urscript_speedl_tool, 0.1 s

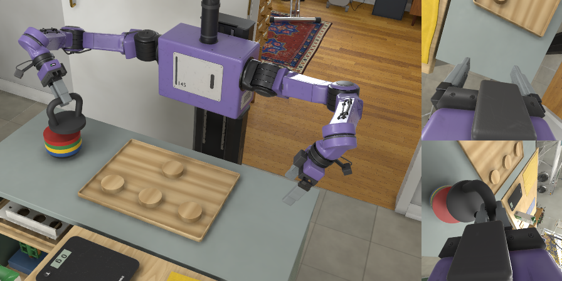R -413 825 1279, 50 70 -51, 49 -71 -51, 22. L 266 859 957, -43 90 9, 19 0 98, 94. Base. Camera 1040, 4 60 80, 100 -6 0

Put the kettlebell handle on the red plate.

speedl(in_tool([-0.019, -0.071, 0.020, 0.00, -0.05, 0.03]), a=5) # right
rq_move(254) # right
speedl(in_tool([0.000, 0.000, 0.000, 0.00, 0.00, 0.00]), a=5) # left
rq_move(0) # left
set_base([0.000, 0.000, 0.00])
